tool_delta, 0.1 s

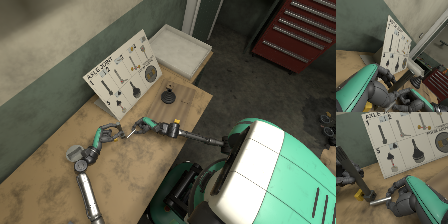R -93 855 324, -72 62 -30, -40 -3 92, 0, tips 15 38 123, 25 57 125, 7 45 63, -10 43 56, -21 42 50. L -163 767 293, 84 29 45, 46 3 -89, 12, tips 15 -32 124, 24 -59 125, 5 -59 126, -10 -43 56, -22 -42 51. Base. Camera 867, 8 88 46, 100 -9 0

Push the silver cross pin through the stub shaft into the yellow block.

R492504498503496499501t500518492i494482492m500500500r499499500l500500501 L499499501500500500488t501480493i498509497m500509496r500501501l500500500
